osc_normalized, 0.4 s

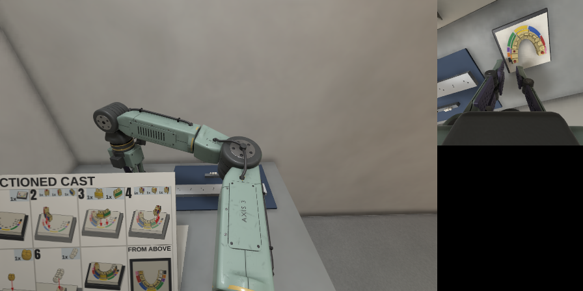R 642 360 80, 0 0 -100, 18 98 0, 23. Base. Camera 244 13 517, 83 12 -54, 14 -99 0

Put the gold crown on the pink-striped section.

[0.117, -0.240, 0.028, 0.004, -0.003, -0.457, 0.70, 0.000, 0.000, 0.000]
